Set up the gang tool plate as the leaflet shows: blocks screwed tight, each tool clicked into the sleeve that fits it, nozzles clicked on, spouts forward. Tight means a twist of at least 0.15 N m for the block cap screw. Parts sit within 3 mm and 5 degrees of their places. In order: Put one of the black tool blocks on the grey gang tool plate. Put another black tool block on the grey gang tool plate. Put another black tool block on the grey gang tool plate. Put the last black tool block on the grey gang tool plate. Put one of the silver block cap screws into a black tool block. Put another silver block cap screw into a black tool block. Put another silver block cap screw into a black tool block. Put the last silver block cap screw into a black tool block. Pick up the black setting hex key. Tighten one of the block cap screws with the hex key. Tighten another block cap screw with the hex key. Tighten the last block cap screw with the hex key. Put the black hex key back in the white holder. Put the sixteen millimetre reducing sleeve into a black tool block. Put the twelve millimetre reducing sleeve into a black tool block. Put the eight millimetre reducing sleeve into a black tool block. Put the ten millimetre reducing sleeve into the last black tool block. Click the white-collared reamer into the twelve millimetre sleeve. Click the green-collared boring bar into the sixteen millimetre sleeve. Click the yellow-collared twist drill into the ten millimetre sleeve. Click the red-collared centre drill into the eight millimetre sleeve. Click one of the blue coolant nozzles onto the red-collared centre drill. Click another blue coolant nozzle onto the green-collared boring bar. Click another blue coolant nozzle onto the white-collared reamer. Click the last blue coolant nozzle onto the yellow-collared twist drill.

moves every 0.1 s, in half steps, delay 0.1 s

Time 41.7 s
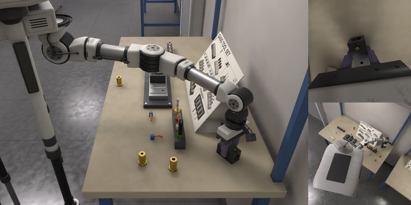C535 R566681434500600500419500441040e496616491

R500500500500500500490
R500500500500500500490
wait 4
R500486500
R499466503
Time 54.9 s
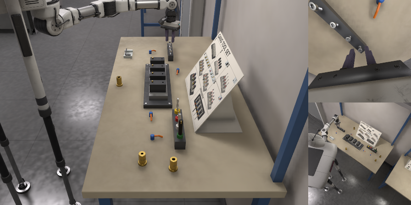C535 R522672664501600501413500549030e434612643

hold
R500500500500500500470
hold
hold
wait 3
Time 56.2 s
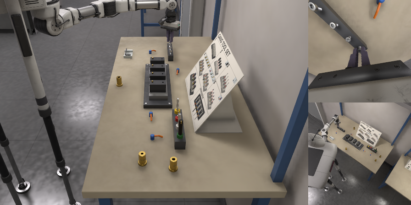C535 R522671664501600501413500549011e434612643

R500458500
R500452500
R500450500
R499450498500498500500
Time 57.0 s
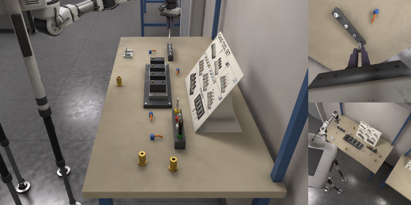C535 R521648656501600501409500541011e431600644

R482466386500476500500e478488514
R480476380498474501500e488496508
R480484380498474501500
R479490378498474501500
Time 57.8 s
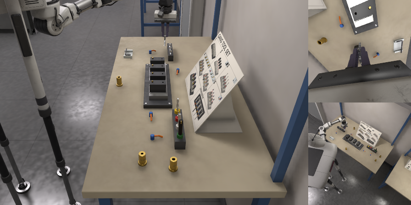C535 R512642604500600501400500504011e431597643

R485512405500480500500
R489516427499484498500
R492518453497488499500
R496516474498494501500
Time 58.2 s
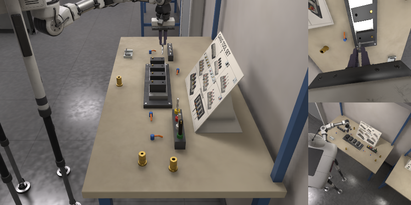C535 R509645588500600500400500491011e436597640

R499510491
hold
hold
hold
hold
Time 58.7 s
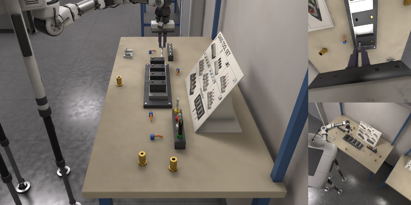C535 R509646587500600500400500490011e436598639

R500504500499498498500
R498510501500498496500
R498512501500500496500
R498510501
R500508500
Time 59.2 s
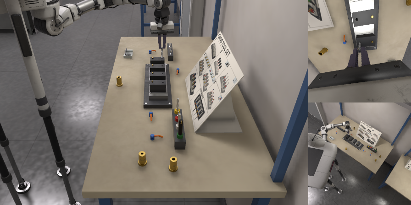C535 R508648587502600500401502490011e435599641

R500508500
R500508500
R500506500
R500504500
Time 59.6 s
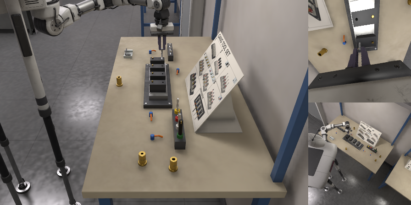C535 R508650587502600499401502490011e435600641

hold
hold
hold
R500512500
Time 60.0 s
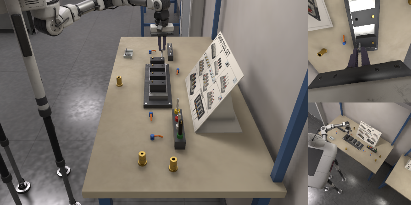C535 R508650587502600499401502490011e435600641

R500526500
R500536500
R500540500
R500534500
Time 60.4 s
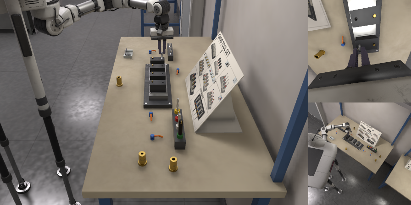C535 R508658587502600499401502490011e435603641

R500526500
hold
hold
R502502499500546500500
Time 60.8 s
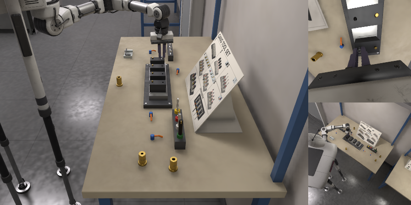C535 R508661587502600500401502490011e435605641

R502502499500590500500
R502502499500606500500e502512499
R502502499500608500500
R502502499500608500500
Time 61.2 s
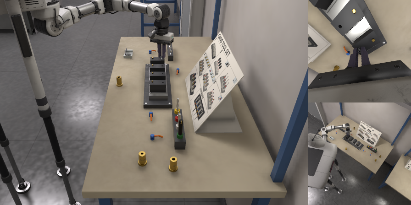C535 R508661587502600498419502559011e435607642

R500502500500602500500
R500502500500564500500
R500502500500522500500
hold
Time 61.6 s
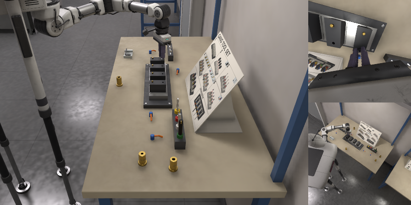C535 R508661587501600498456502590011e435607642

hold
R502502499500500500519
hold
hold
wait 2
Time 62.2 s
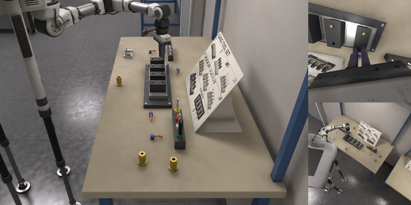C535 R508661587501600498457502590023e435607641

hold
hold
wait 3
R500484500
R502466506500496500500
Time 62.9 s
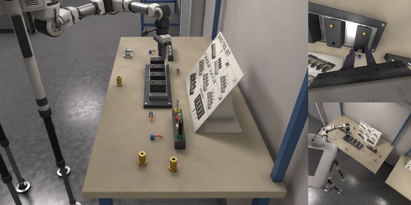C535 R508661587501600498457502590030e435606641

R508452531500488500500
R513450561500482500500
R519464592501476502500
R521482612501472502500
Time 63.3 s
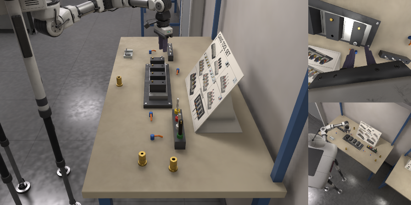C535 R511651596501600498448502585030e432601643

R524498620501472502500
R523508623503472501500
R522518621503470501500
R521526619502470499500
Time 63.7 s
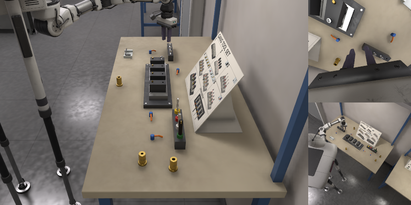C535 R516651622500600499430501572030e429602646

R520534613502472499500
R519542604503474501500
R517548582503478501500
R513548558502482499500
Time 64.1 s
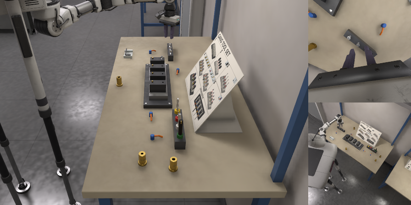C535 R520659646500600500417500556030e431606645

R508540531502488499500
R503526512502494499500
R500512504
hold
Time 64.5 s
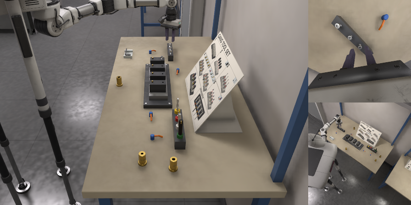C535 R522666653500600500413500549030e432609645

hold
hold
hold
R502514499
R504526500497500499500
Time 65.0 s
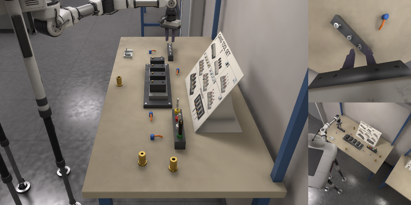C535 R522667653500600500413500549030e432609645

R503528501
R501522502
R500512500
hold
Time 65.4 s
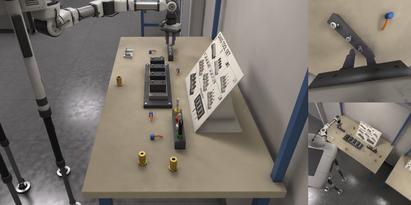C535 R522672653500600499413501549030e432612644

R500500500
R498500501500500500470
hold
R500500500
hold
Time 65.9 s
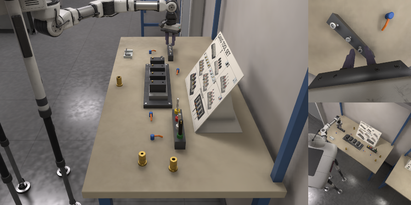C535 R522672653500600499413501549026e432612644

hold
hold
hold
hold
R500486500
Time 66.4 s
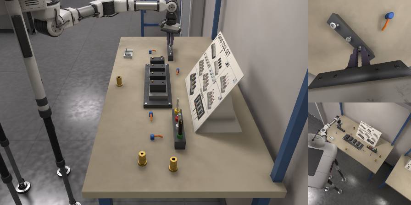C535 R522672653500600499413501549011e432612644

R500472500
R500460500
R500452500
R500450500
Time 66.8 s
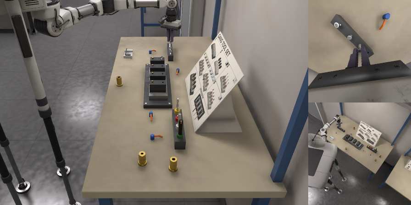C535 R522664653501600499413501549011e432608644

R499450498500498500500
R500444488500494500500
R497440473500490500500
R491438442500486500500
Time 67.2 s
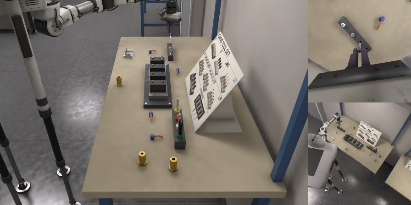C535 R522652650501600499411501545011e432602644

R485444410500480500500
R483454392501478502500
R484464385501478502500
R483474380498478501500e511490491
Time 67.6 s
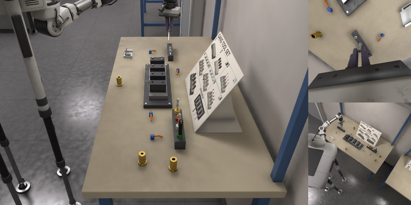C535 R518641628501600500405500531011e430595644

R483480380498478501500
R485486379498478501500
R485490379500478500500
R482498379500478500500
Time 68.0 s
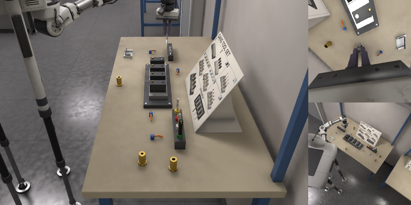C535 R514638602500600500401500514011e434593640

R483502380498478501500
R484510385498478501500
R485518391499480498500
R487526413499484498500
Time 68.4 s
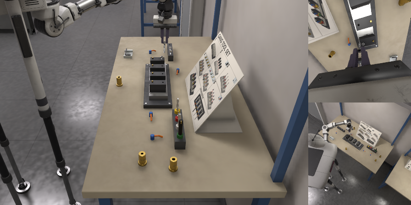C535 R510640576500600500400500498011e441592633

R491530437500486500500
R495528463498490501500
R498524485
R500514496500498500500
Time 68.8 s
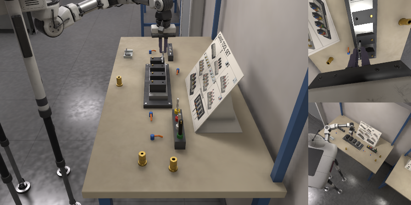C535 R509646567500600500400500491011e444594630

hold
hold
hold
hold
R498504501499500498500
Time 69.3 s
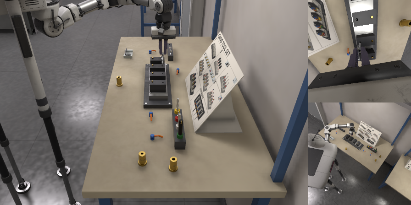C535 R509646567500600500400500490011e444594629

R497508502498500497500
R497510502
R498510501497500499500
R500510500
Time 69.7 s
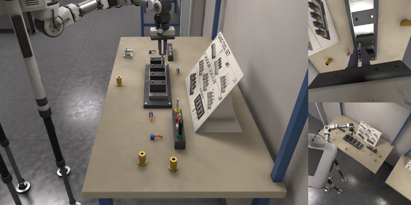C535 R508648567501600499401501490011e443596631

R500508500
R499508498
R500508500
R500504500
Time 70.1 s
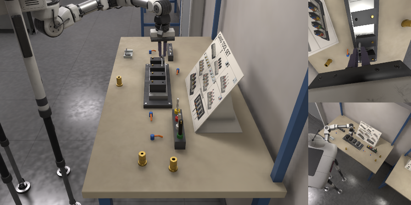C535 R508650567501600498401501490011e443597631

hold
hold
R500512500
R500528500
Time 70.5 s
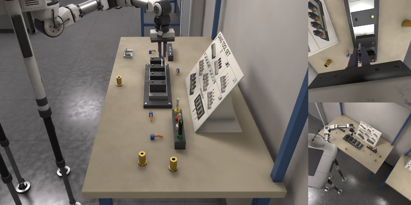C535 R508651567501600498401501490011e443597631

R500538500
R500538500
R500532500
R501526502
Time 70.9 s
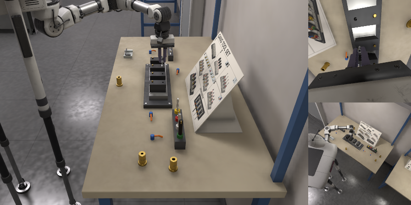C535 R508659567501600498401501490011e444601632

R500514500
hold
hold
R501502502502546499500
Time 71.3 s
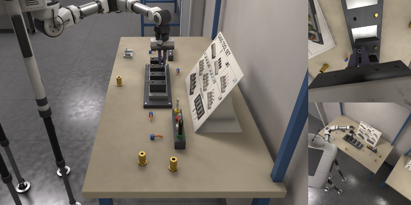C535 R508661567501600498401501490011e444602632

R501502502502590499500
R501502502500606500500
R503502501500608500500
R503500501502608499500
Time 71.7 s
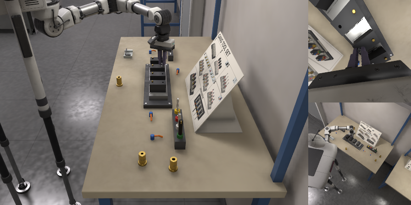C535 R508661567500600498420502559011e444603632

R503500501502600499500
R503500501500564500500
hold
hold
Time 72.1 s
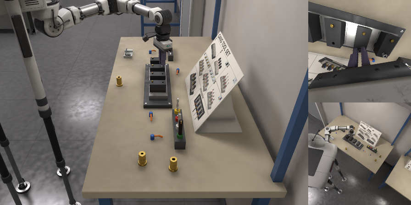C535 R508661567499600498456502590011e444604631

hold
R503500501501500497519
hold
hold
hold
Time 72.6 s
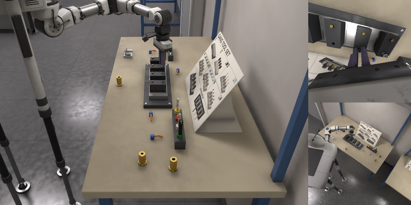C535 R509661567500600498456502590022e444604632

hold
hold
hold
hold
R498486501
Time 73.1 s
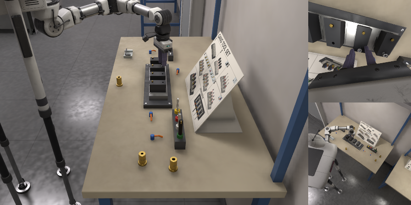C535 R509661567500600498456502590030e444604632

R499468506
R503454527500492500500
R508448554501484502500
R513458584501478502500
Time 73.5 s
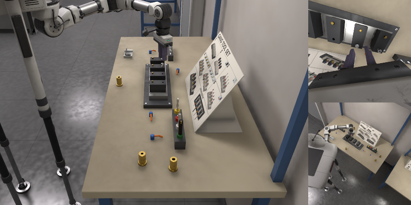C535 R509652573500600499451501587030e442599634

R517476605500476500500e468496532
R519490616500476500500
R520500618500476500500
R520508618501476502500
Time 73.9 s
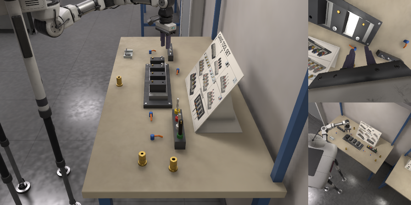C535 R514648597500600498436502577030e434599641

R519516616501476502500
R519522616502476499500
R520528613502476499500
R518536607503476501500
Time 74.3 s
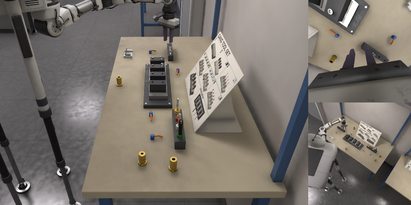C535 R518653623500600499423501564030e431602644

R518542595503478501500
R514546574502482499500
R509546551502484499500
R506536527502490499500
